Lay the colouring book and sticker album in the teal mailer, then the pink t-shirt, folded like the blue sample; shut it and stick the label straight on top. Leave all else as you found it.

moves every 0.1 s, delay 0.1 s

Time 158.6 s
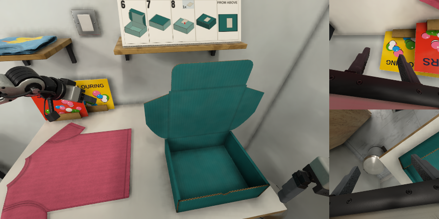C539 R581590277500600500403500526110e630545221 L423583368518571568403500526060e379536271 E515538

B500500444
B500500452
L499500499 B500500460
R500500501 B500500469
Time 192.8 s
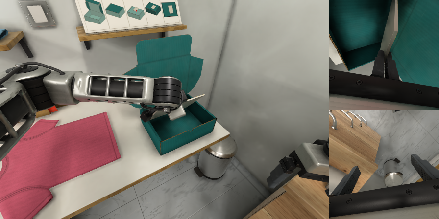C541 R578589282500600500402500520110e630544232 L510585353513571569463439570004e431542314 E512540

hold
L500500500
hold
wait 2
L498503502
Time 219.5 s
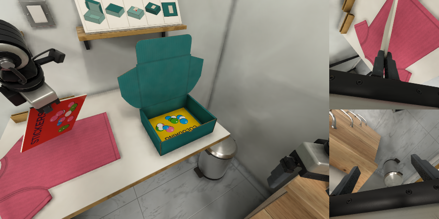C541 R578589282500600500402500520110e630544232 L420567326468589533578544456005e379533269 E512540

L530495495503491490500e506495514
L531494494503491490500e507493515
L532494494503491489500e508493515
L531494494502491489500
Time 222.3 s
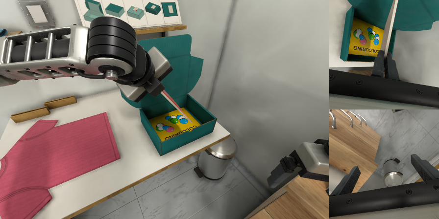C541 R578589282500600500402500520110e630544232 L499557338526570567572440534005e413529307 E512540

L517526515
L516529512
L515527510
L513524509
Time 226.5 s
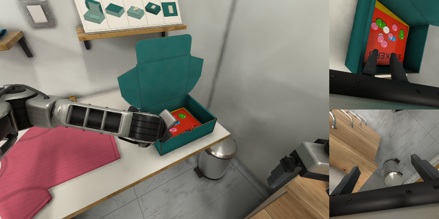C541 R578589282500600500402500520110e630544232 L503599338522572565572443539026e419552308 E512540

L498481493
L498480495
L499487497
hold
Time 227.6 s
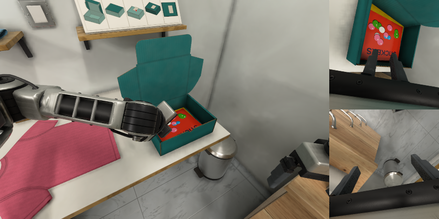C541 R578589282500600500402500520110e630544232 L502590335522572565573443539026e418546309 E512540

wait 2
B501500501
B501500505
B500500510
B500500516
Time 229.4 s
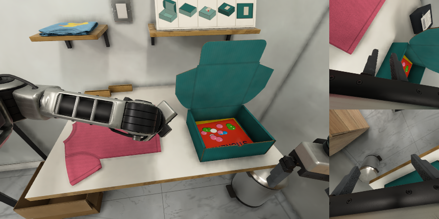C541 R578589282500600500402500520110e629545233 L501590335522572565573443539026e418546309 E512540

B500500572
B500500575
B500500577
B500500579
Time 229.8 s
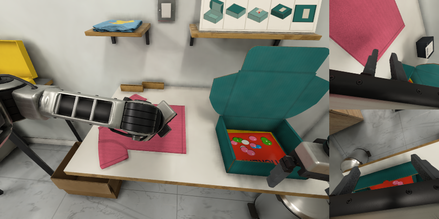C541 R578589282500600500402500520110e629545233 L501590335522572565573443539026e418546309 E512540

B500500581
B500500583
B500500583
B500500583
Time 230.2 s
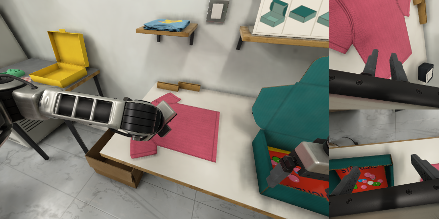C541 R578589282500600500402500520110e629545233 L501590335522572565573443539026e418546309 E512540

B500500584
B500500584
B500500583
B500500583
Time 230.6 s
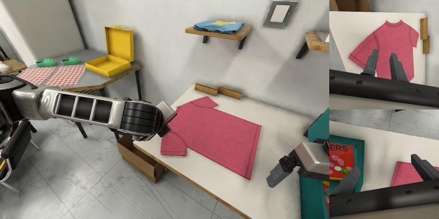C541 R578589282500600500402500520110e629544233 L501590335522572565573443539026e418546309 E512540

B500500582
B500500580
B500500577
B500500575
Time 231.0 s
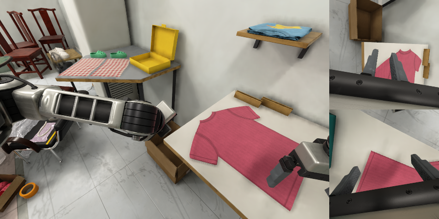C541 R578589282500600500402500520110e629545233 L501590335522572565573443539026e418546309 E512540

B500500573
B500500571
B500500567
B500500564
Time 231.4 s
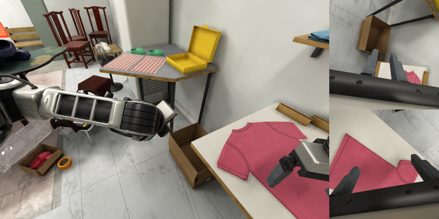C541 R578589282500600500402500520110e629545233 L501590335522572565573443539026e418546309 E512540

B500500560
B500500556
B500500552
B500500547
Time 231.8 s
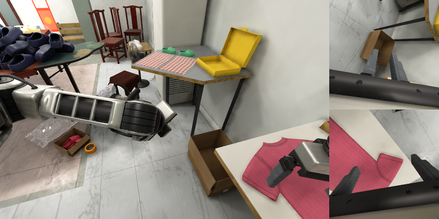C541 R578589282500600500402500520110e629545233 L501590335522572565573443539026e418546309 E512540

B500500543
L501500500 B500500538
B500500533
B500500528
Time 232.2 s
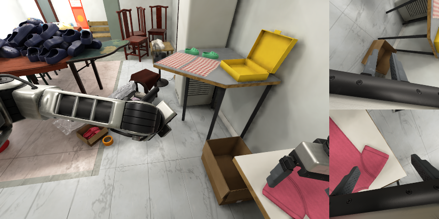C541 R578589282500600500402500520110e630545233 L502590335522572565573443539026e418546309 E512540

R501500499 B500500523
B500500517
L501500500 B500500511
B500500506
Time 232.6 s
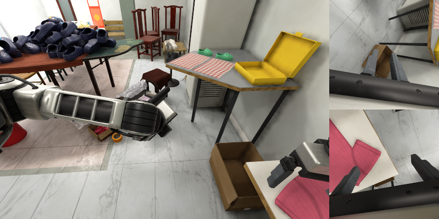C541 R578589282500600500402500520110e630544232 L502590335522572565573443539026e418546309 E512540

B501500500
B505500490
B510500479
L501501500 B515500467
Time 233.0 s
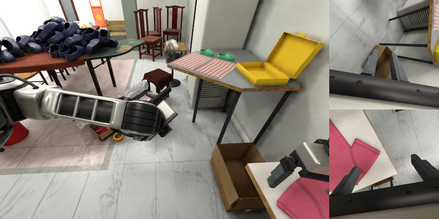C541 R578589282500600500402500520110e630544233 L502590336522572565572443539026e419547309 E512540

R501500500 B520499456
L501500500 B525499447
B529499439
R500501500 L501500501500501500500 B532498432
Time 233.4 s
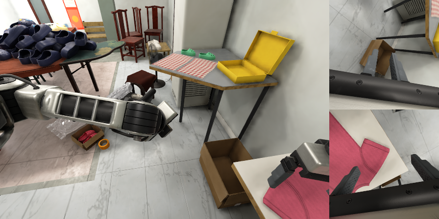C541 R578589282500600500402500520110e630544230 L502590335522572565573443539026e421547313 E512540

B533497428
B534497425
B535498424
B535498425
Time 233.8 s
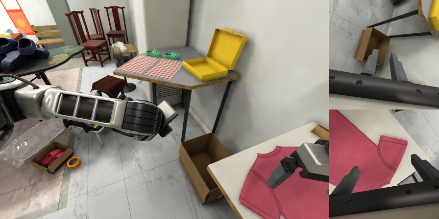C541 R578589281500600500402500520110e630544230 L502590335522572565573443538026e422547313 E512540

B533498428
B531498433
B528498440
B524498448
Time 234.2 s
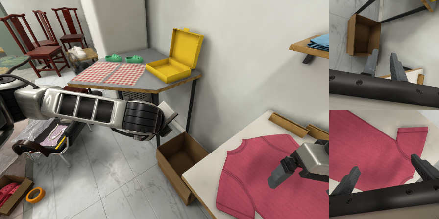C541 R578589281500600500402500520110e630544232 L502590335522572565573443538026e418547309 E512540

B519499457
L499500499 B515500467
B510500479
L499500500 B504500490
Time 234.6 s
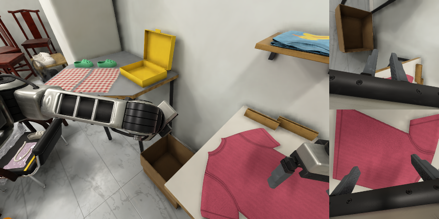C541 R578589281500600500402500520110e630544232 L502590335522572565573443538026e418547309 E512540

R499499500 L499499499 B501500493
R499499500 L499499499500499500500 B500500484
B500500469
B500500456
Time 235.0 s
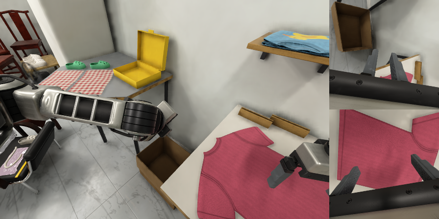C541 R578589282500600500402500520110e630544232 L502590335522572565573443539026e419547309 E512540

R501500499 L501500500 B500500445
L501500500500501500500 B500500437
B500500432
B500500429
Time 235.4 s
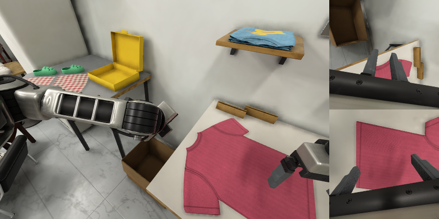C541 R578589281500600500402500520110e630544232 L502590335522573565573443538026e419547309 E512540

B500500428
B500500431
B500500436
B500500444
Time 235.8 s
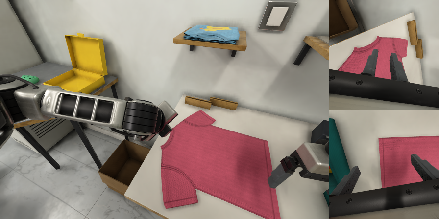C541 R578589281500600500402500520110e630544232 L502590335522573565573443538026e418547309 E512540

B500500455
B500500467
L499500500 B500500481
hold
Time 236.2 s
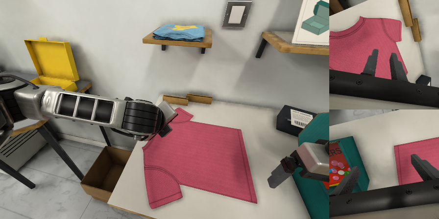C541 R578589282500600500402500520110e630544232 L502590335522573565573443538026e418547309 E512540

R499500501 L499500500
hold
hold
hold
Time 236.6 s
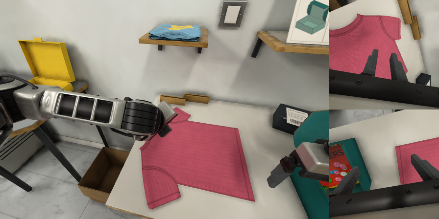C541 R578589282500600500402500520110e630544232 L502590335522573565573443538026e418547309 E512540

E496503
E477512
E450525
E429536
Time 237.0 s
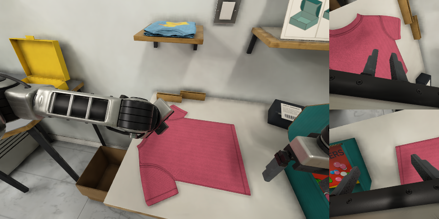C542 R575588286500600500401500515110e629544239 L496590335519573566571443542026e414546305 E509541

E428536
E449526
hold
hold
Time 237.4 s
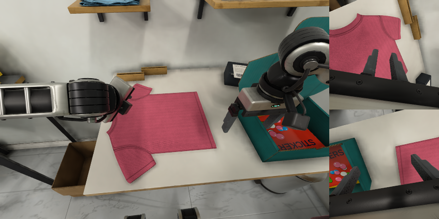C550 R557585305500600500401500488110e621541274 L467587331500573569557443560026e396543279 E493549

hold
hold
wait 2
R498501500500500500497 L501500496498501500503
R495503500500500500491 L502501491496501501504
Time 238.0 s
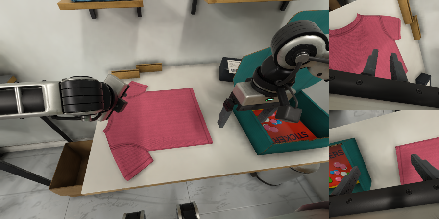C551 R555585306500600500401500486110e620541277 L465586331499573569556443561026e396543277 E492550

R492504500 L503501487494502501500
R490505501500500500482 L505502484493503501500
R489507501 L505503481491503501500
R488508500500500500474 L506504478490503501504
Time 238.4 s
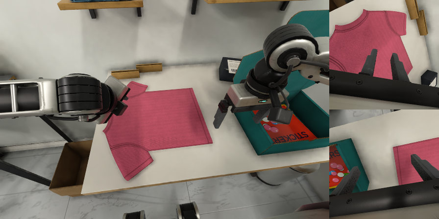C551 R552587306500600500401500486110e618542280 L467587325500578563558449563030e396542278 E492550

R487508500 L507505478490504501500
R487509501500501500491 L507506478489504501500e504496504
R488510501 L506507478489504502500
R488511500500500500492 L506507479489504502504
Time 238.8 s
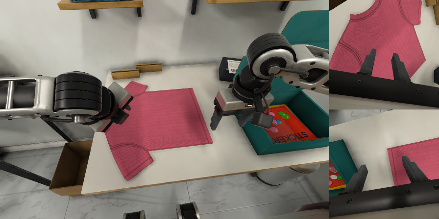C551 R547591306500600500401500486075e614546285 L470589315502587549563460567034e397541279 E492550

R488511500 L506508479489504501500
R489511501500500500492 L506508480489504501500
R490512501 L506509480489503502500
R491513500500500501491 L506509480489503502504
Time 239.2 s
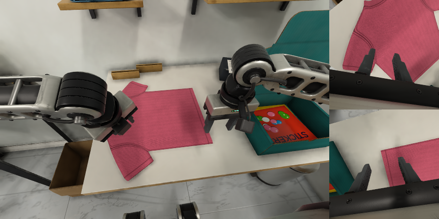C551 R541596307501600500401501487059e610549288 L472593306503594534568473569038e399542281 E492550

R493514500 L506510480489504501500
R494514500501501500494 L506510481489504501500
R495514499 L506511482489504501500
R496515499500500500500 L506512482489504501500
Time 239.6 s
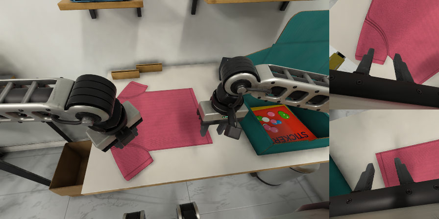C551 R538602307500600500401500487044e608553290 L475597297502598518572486568042e402544283 E492550

R497516500 L506512482490504501500
R498516500 L506513482491503502500e508505505
R498515500 L506519483494502501500
R498515500 L506524486
